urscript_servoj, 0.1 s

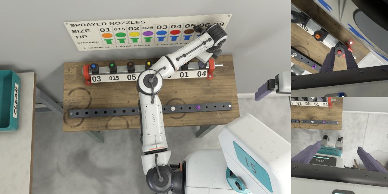R joints 152 22 -96 80 -34 115 -112, 300 -100 494, 0 0 -100, 0 -100 0, 128. L joints 95 14 -96 67 97 -88 106, 552 67 109, 0 0 -100, 81 -59 0, 30. Torso joints 386. Base. Camera 46 279 1399, 25 2 -97, 6 -100 -1
servoj([2.6546, 0.3893, -1.6764, 1.3901, -0.5858, 2.0107, -1.9599]) # right
rq_move(0) # right
servoj([1.6633, 0.2368, -1.6751, 1.1630, 1.6899, -1.5303, 1.8552]) # left
rq_move(194) # left
set_torso([0.386])
set_base([0.000, 0.000, 0.0000])

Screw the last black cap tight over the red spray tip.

servoj([2.6541, 0.3878, -1.6766, 1.3864, -0.5864, 2.0124, -1.9613]) # right
servoj([1.6667, 0.2341, -1.6869, 1.1591, 1.6982, -1.5239, 1.4077]) # left
rq_move(214) # left
set_base([0.000, 0.000, 0.0002])
